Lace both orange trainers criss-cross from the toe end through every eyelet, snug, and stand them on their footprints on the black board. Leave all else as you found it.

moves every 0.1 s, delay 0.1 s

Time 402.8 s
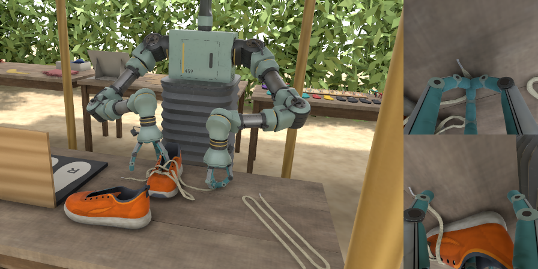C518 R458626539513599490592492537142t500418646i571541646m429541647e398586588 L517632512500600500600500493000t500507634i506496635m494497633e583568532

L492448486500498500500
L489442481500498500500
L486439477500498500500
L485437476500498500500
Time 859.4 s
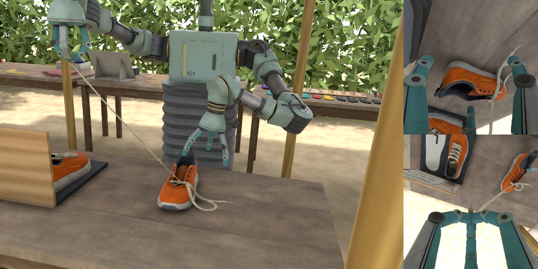C518 R411525478500600499592500461000t500494634i505505635m494505634e402493543 L507605517485599494578508438142t500582647i572459647m429459647e582570524

R501499502500500500500
hold
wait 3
R501502502500502500500 L499497504500499499500
R501519504500508501500 L493490521502489497500
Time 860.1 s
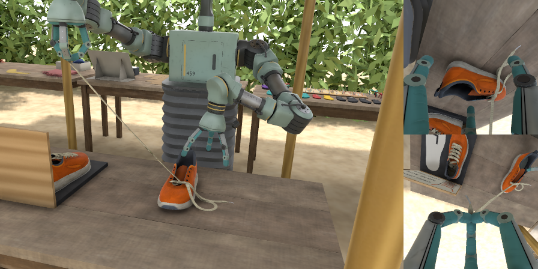C518 R411525478500600500592500460000t500494634i505505635m494505634e403493543 L507605517485599494578508438142t500582647i572459647m429459647e582570524

R501539506501516503500 L487483537503479494500
R501555508501521504500 L488484535503480494500
R501560509500524505500 L494490521
R501561509499524505500
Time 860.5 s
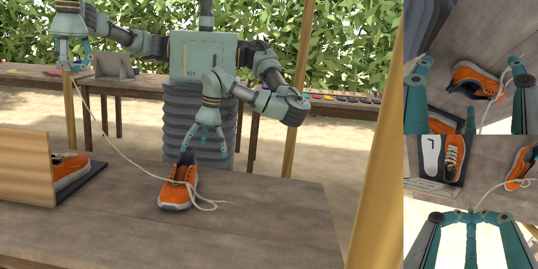C518 R411536479497600501585503448000t500494634i505505635m494505634e398499544 L504601525491599494588506453142t500582647i572459647m429459647e576560517

R503560509499524505500
R504559509499524505500
R505559509499524504500
R509557509499524504500
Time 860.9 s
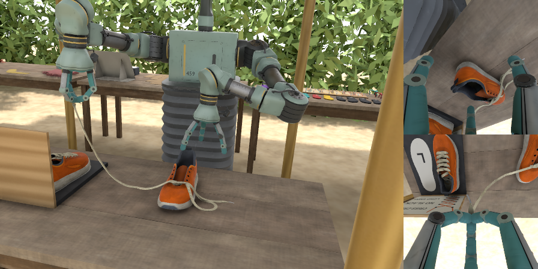C518 R411557481492600502567507426000t500494634i505505635m494505634e391509546 L504600527492600495589505456142t500582647i572459647m429459647e575558516

R515554509498524505500
R524550509498524505500
R532546509497524505500
R540542510497524505500
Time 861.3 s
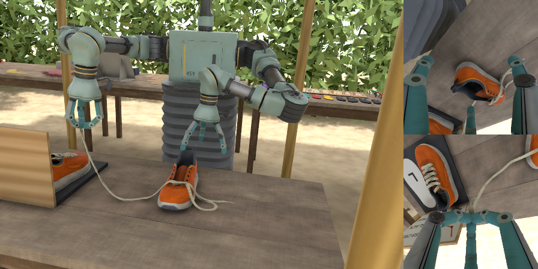C518 R415576484486599503543509410000t500494634i505505635m494505634e391517545 L504600527492600495589505456142t500582647i572459647m429459647e575558516

R546539510497524505500
R548538509497524505500
R550536508496524505500
R551534507496524506500
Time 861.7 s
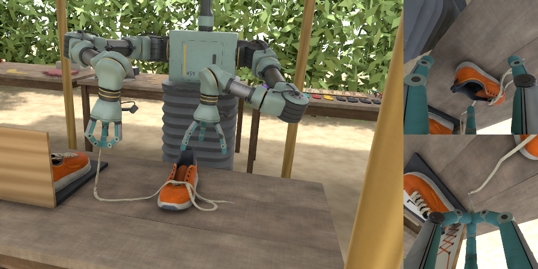C518 R429590486481598504516507402000t500494634i505505635m494505634e398521539 L504600527492600495589505456142t500582647i572459647m429459647e575558516

R553530507496524506500
R555525505495524506500
R557521503495524506500
R559519502494523506500
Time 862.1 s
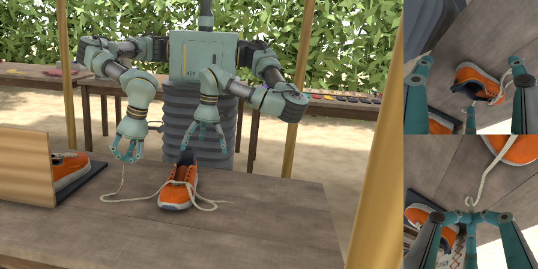C518 R446602488476597506487503401000t500494634i505505635m494505634e412524531 L504600527492600495589505456142t500582647i572459647m429459647e575558516

R557516501495522505500
R541511502496516503500
hold
hold
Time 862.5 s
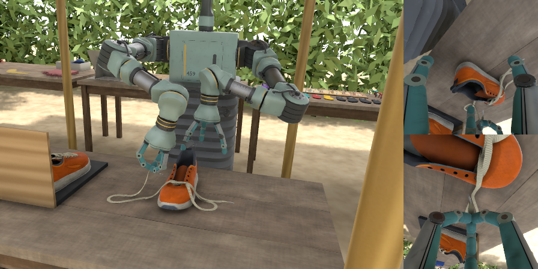C518 R465608487471595508463496407000t500494634i505505635m494505634e431526525 L504600527492600495589505456142t500582647i572459647m429459647e575558516

hold
R499498501
hold
hold
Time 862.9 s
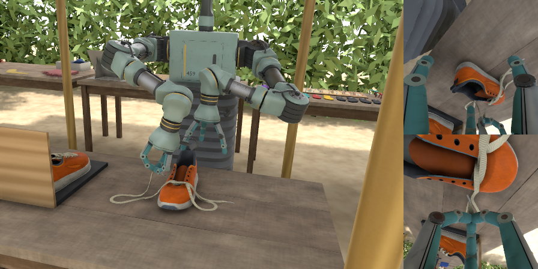C518 R466608488471596508460496408000t500494634i505505635m494505634e432526525 L504600527492600495589505455142t500582647i572459647m429459647e575558516

hold
hold
R500498502502505503500
R501498503504511506500
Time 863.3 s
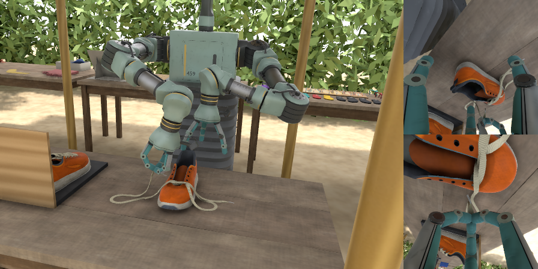C518 R467608487472596508460496408000t500494634i505505635m494505634e432526525 L504600527492600495589505456142t500582647i572459647m429459647e575558516

R502498504506515509500
R503499504506516510500
R505499505506516511500
R506500506506515511500
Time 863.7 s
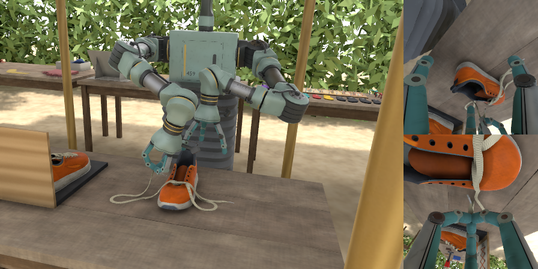C518 R467608488466592518448497415000t500494634i505505635m494505634e440526524 L504600527492600495589505456142t500582647i572459647m429459647e575558516

R506502506505515512500e540523501
R506503506505514511500e537527504
R505503505503510508500e527525504
Re516514503
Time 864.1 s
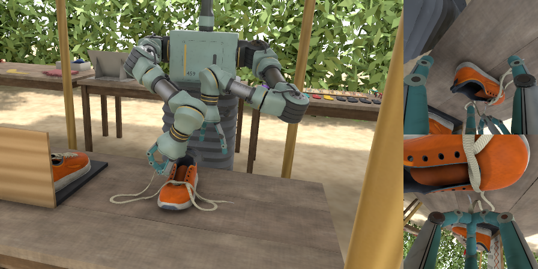C518 R469609490458585531434495425000t500494634i506505635m494505634e453532523 L504600527492600495589505456142t500582647i572459647m429459647e575558516

hold
hold
hold
hold
R499499502
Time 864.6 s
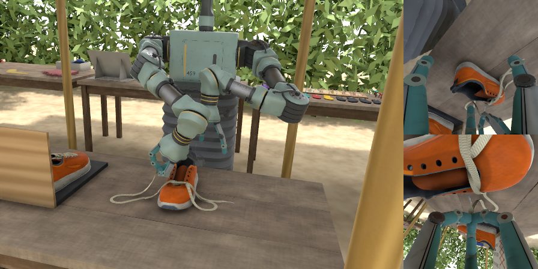C518 R470609490457583534431493428000t500494634i506505635m494505634e456534524 L504600527492600495589505456142t500582647i572459647m429459647e575558516

R498499503
hold
hold
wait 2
R500499503
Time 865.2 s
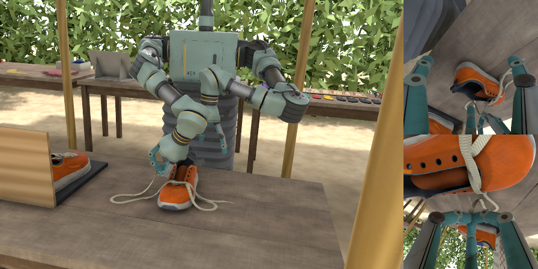C518 R470609491457583534431493428000t500494634i506505635m494505634e455534524 L504600527492600495589505456142t500582647i572459647m429459647e575558516

R501499504
R501499504e502507500
R501499504e500508501
R501500504e502510500
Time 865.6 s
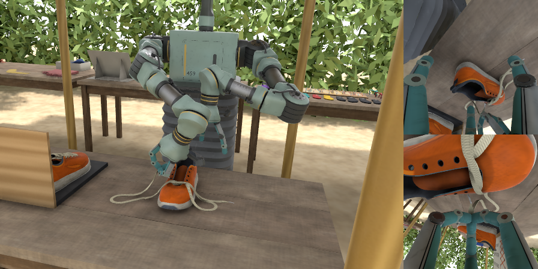C518 R470609491456583534431493428000t500494634i506505635m494505634e455534524 L504600527492600495589505456142t500582647i572459647m429459647e575558516

R502501504
R503501503
R503501503
R503501503
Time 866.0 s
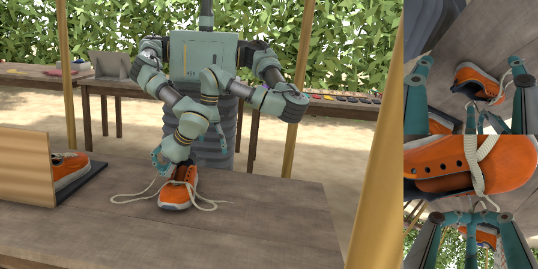C518 R471610492457583534431494428000t500494634i506505635m494505634e455536524 L504600527492600495589505456142t500582647i572459647m429459647e575558516

R502501503
hold
hold
hold
R500499502 L499511489500498500500e502517508
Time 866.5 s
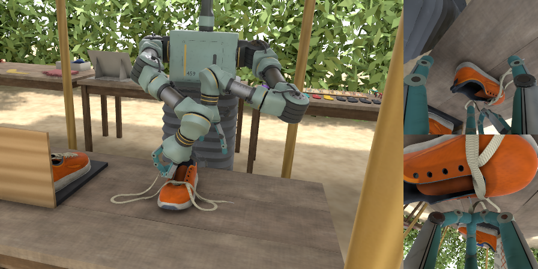C518 R472611492457583534431493428000t500494634i506505635m494505634e456537524 L504600527492600495589505456142t500582647i572459647m429459647e575558516

L499523479500496500500e503529514
R500500502501500499500 L500533480e503537519
R500500502501500498500 L501534489e502535519
R500500502502499497500 L501529498e501529517
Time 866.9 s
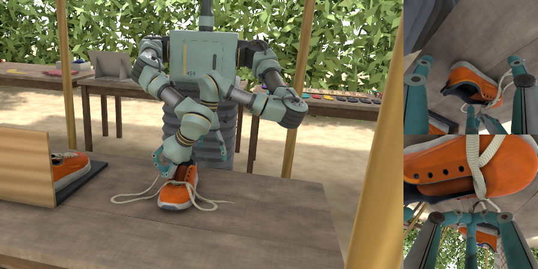C518 R472611492457584534431494428000t500494634i506505635m494505634e456537524 L504606522492600496591505458142t500582647i572459647m429459647e576565519

R499500502501499497500 L500523501e500524514
R499500502501499497500 L499518501e500519512
L499517501e499518512
R500500502501500498500 L499517501
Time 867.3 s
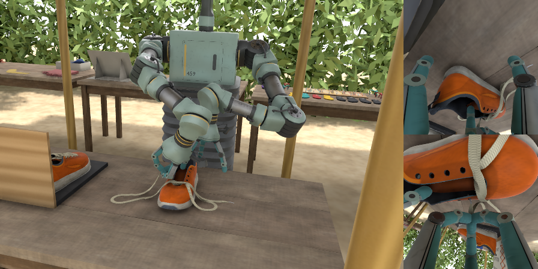C518 R472612492459584535432497427000t500494634i506505635m494505634e455537524 L504616521492600495591505459142t500582647i572459647m429459647e576574524

R500500501501500498500 L499517501
R501501501503499495500 L499513501
R500502501504498492500 L499509501
R500503502505497490500 L499504501
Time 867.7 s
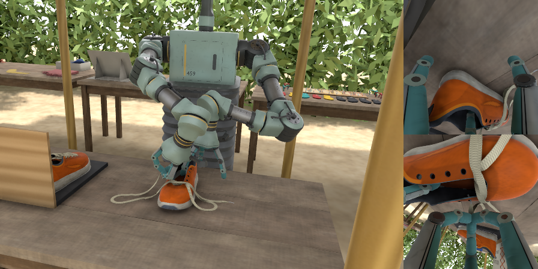C518 R473612492461585536432500427000t500494634i506505635m494505634e455538524 L504622521492600495591505459142t500582647i572459647m429459647e577579528

R500504502505497489500 L499502501m500501500
R500504502505497489500
R500503501504498490500 L500500501
R500502501503499494500
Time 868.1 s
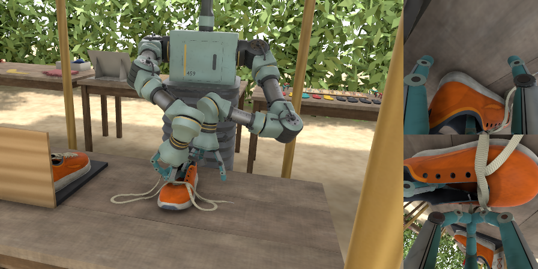C518 R473614493471587540435513425000t500494634i506505635m494505634e452540524 L504623521492600495591505459142t500582647i572459647m429459647e577580529

hold
hold
R499498502
hold
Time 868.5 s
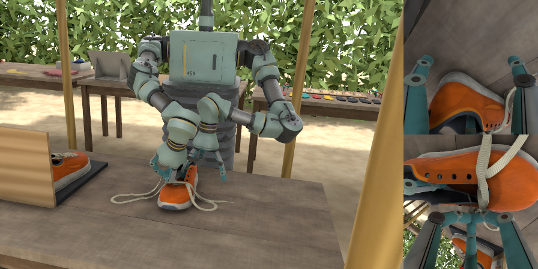C518 R474615492475587542437518425000t500494634i506505635m494505634e452542525 L504623521492600495591505459142t500582647i572459647m429459646e577580529

hold
R500499502
R501500502
R502502502
R502502502
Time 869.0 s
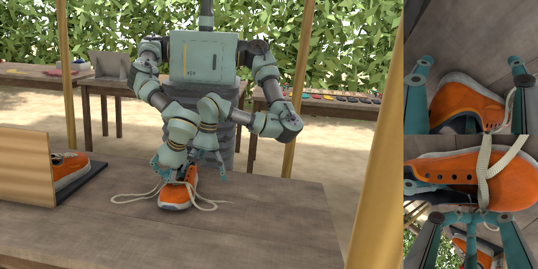C518 R474615492475587542437518425000t500494634i506505635m494505634e452542525 L504623521492600495591505459142t500582647i572459647m429459646e577580529

R502502503
R502501503
hold
L499498501
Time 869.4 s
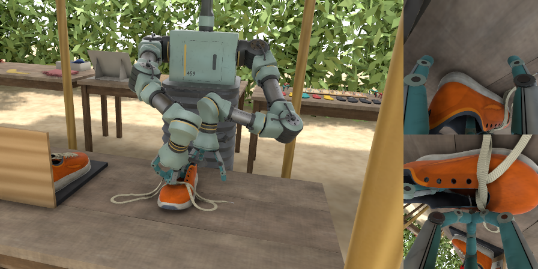C518 R475616493475587542437518425000t500494634i505505635m494505634e453543525 L504623521492600495591505459142t500582647i572459647m429459646e577580529

R500499502 L499493501
L499488501
L500483501
R500499502 L500481501
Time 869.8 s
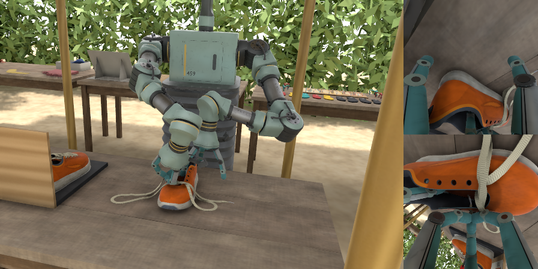C518 R475616493475587542437518425000t500494634i505505635m494505634e454543525 L504621521492600495591505459142t500582647i572459647m429459646e577579528

L500481501m501501501
R500500502 L499481501e498487490
R500500502 L499481502e498487491
R501500503 L499480502e498486491
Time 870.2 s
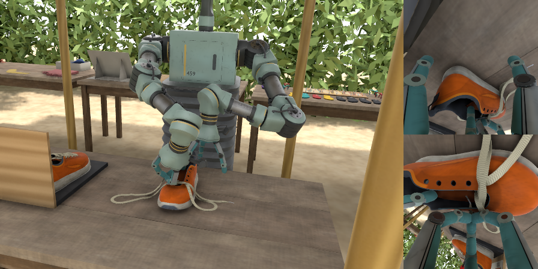C518 R475616493475587542437518425000t500494634i505505635m494505634e454543525 L504615521492600495591505459142t500582647i572459647m428459647e577574524

L500476501m501500500e498481489
L500472502
R500500502 L499469511500503500500m499499499
L498469521500505500500
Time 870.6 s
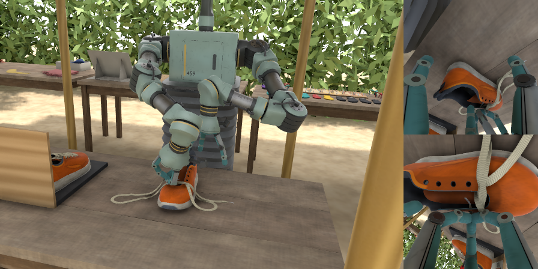C518 R475617493475587542437518425000t500494634i505505635m494505634e454543525 L504607521492600495591505459142t500582647i572459647m430460647e576568521

L498477520500505500500
hold
hold
L500499502
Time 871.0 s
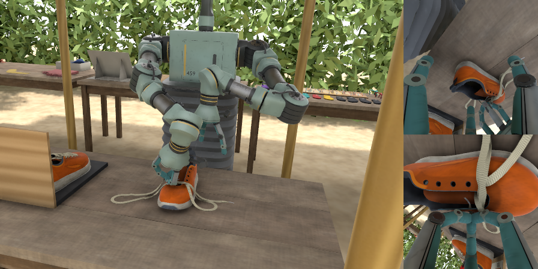C518 R475617493475587542437518425000t500494634i505505635m494505634e454543525 L504600526492600495589505454142t500582647i572459647m429459646e575559516

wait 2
R500498503t500503497i496496495m504496496
R499498502t500496498i503500497m498500498
Rt500491499i507502498m493502499
R499498502t500491499i508503499m493503499
Ri507503500m495503500
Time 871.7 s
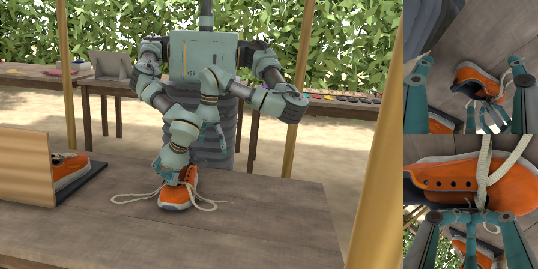C518 R475617493475587542437518425003t500490633i507505632m492505632e454543525 L504600526492600496589505454142t500582647i572459647m429459646e575559516

R499497502t500498500i506503501
R499494500i506502501
R498491498i505501502
R499488497
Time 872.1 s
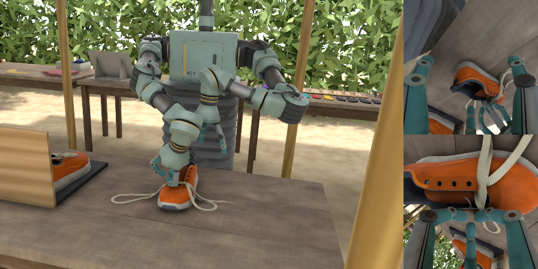C518 R475616493475587542437518425015t500485633i514508632m487508632e454543525 L504600526492600495589505454142t500582647i572459647m429459646e575559516

R498486498i499499501
R496479499i497499500
R492472501
R489466501
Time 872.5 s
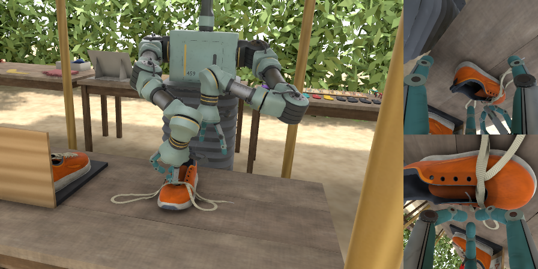C518 R475612491475587542437518425016t500485633i515508633m487508632e454540524 L504600526492600496589505454142t500582647i572459647m429459646e575559516

R489466502
R491475502
R495486502
hold
